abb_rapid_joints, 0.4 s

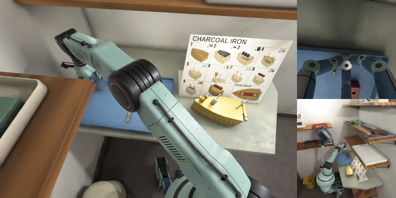R joints -41 54 41 -8 70 79, 523 456 49, 9 7 -99, 80 -61 3, 14, tips 0 -16 146, 13 7 146, -13 7 146. Torso joints 162. Base. Head -7 59. Camera 48 202 597, 51 -6 -86, -11 -99 0
MoveAbsJ [-40.6,54.3,41.0,-7.9,70.0,79.2], vmax, fine, tool0;
g_MoveTo 14.3;
Set_thumb [0.0,-15.6,146.3];
Set_index [13.0,7.4,146.4];
Set_middle [-13.1,6.9,146.3];
Set_torso [162.2];
Set_base [0.0,0.0,0.0];
Set_head [-6.5,58.9];

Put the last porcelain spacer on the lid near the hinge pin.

MoveAbsJ [-40.7,54.1,40.7,-7.9,70.5,79.2], vmax, fine, tool0;
g_MoveTo 0.4;
Set_thumb [0.0,-9.7,143.3];
Set_index [5.2,3.4,142.3];
Set_middle [-6.2,3.3,142.2];
